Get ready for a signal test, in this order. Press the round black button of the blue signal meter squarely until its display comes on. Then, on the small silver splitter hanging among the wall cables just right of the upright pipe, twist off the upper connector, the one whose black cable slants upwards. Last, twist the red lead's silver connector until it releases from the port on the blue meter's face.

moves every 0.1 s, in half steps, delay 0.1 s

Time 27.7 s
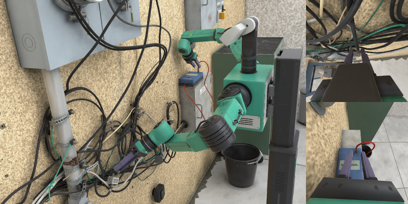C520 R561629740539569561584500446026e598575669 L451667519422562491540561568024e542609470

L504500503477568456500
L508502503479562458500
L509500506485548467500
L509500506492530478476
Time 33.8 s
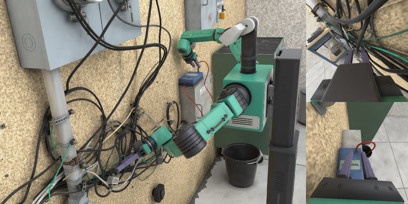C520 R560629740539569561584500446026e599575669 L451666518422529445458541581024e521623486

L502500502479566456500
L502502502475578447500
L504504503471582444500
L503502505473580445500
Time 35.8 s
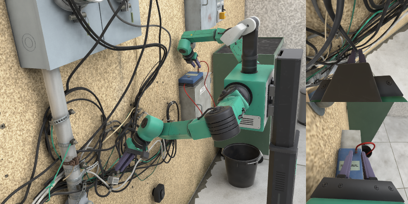C520 R561630741539569561584500446026e598575669 L452667520439579507574554540010e544601470

L493490495529424556500
L493486495530422560500
L495486495529426558500
L495484495524434551500e428572563
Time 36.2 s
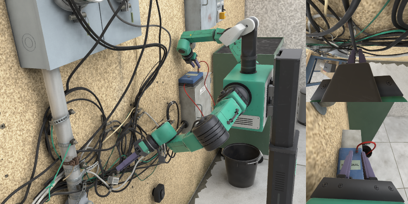C520 R560629741539569561584500446026e598575669 L452667520416548474509559580009e534612474

L495486493520446540500e445552558
L502494498514464525500e464534543
L506496499508480514500
hold
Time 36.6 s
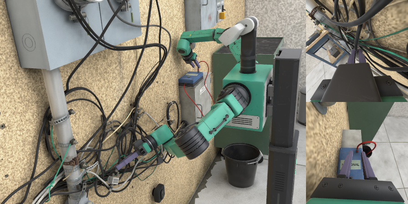C520 R560630741539569561584500446026e598575669 L451665519421530447461542582009e522624486

R502498498 L504498501
R500498498
hold
L502496500498502500500
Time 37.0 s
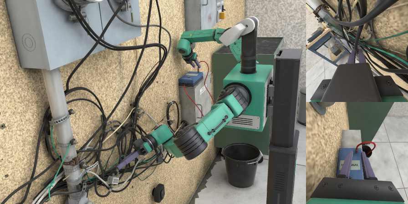C520 R560630741539569561584500446026e599575669 L451665519422529444457540581009e522625487

L503492505497508495500
L506492511495514491500
L511498518494520487500
L512508522491526482500
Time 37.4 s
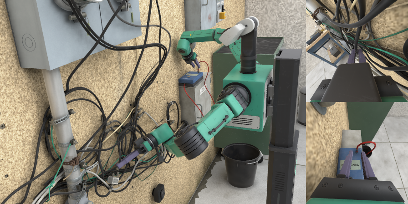C520 R560630741539569561584500446026e598575669 L451664520421530447462543582009e523624485

L511518520491528480500
L508524514491528482500
L503522505493524485500
L500518500494518487500
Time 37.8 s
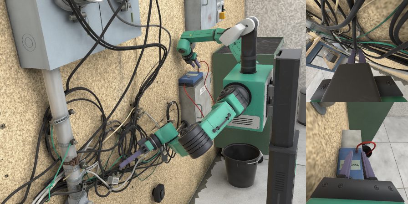C520 R560629741539569561584500446026e598575669 L454667525416537460484552584009e526621482

L500512498495512491500
L502506498497508495500
L502502498
hold
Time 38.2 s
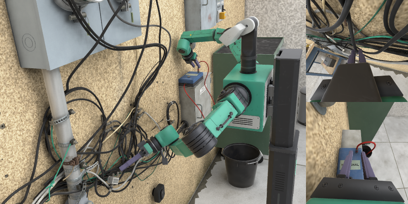C520 R560629740539569561584500446026e598575669 L453670525415543469498556583009e528618479

hold
L500498498500500500514
hold
hold
hold
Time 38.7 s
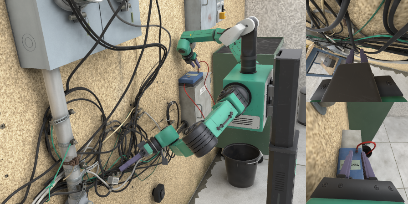C520 R560629740539569561584500446026e598575669 L453671525415543470500557582023e529618479

hold
L510500500
L518500499
L527500498
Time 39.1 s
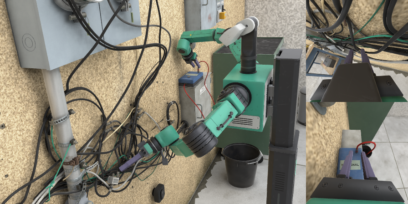C520 R560629741539569561584500446026e598575669 L454671525415543470500557582023e529618479

L535500496502500502500
L545498487501504508500
L548496480499510516537
L541494473500514522500
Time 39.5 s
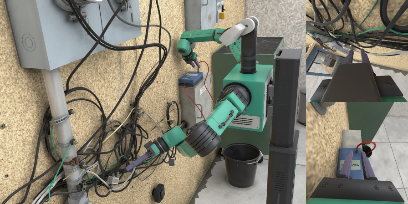C520 R560630741539569561584500446026e598575669 L461671524414541471499556583023e531617477

L533494471500516524500
L522494477499514520500
L515496486500510514500
L508496491
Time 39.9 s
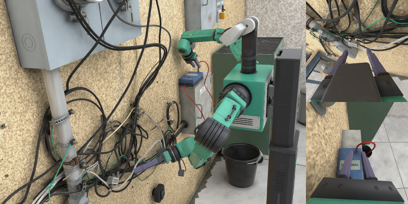C520 R560629740539569561584500446026e598575669 L468670519406528480499556583060e538611472

L503498496500502502500
hold
hold
hold
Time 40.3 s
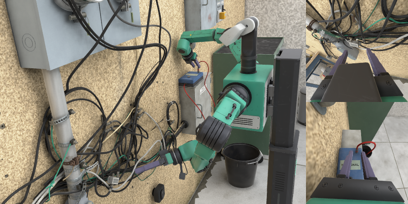C520 R560629741539569561584500446026e598575669 L470669518404524483500557582060e539610472

hold
hold
hold
hold
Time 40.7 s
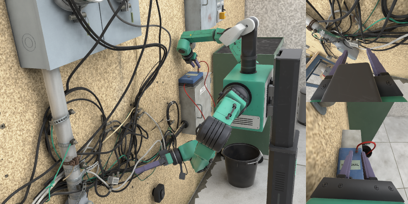C520 R560629740539569561584500446026e598575669 L470669518404524483499557582060e539610472

hold
hold
hold
hold
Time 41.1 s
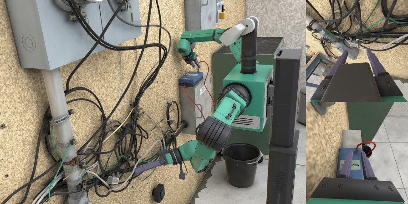C520 R560629740539569561584500446026e598575669 L469669518404524483499557582060e539610472

hold
hold
hold
hold
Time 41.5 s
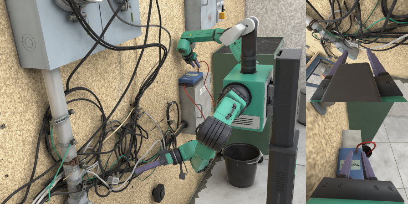C520 R560629740539569561584500446026e598575669 L469669518404524483499557582060e539610472

hold
hold
hold
R504500499
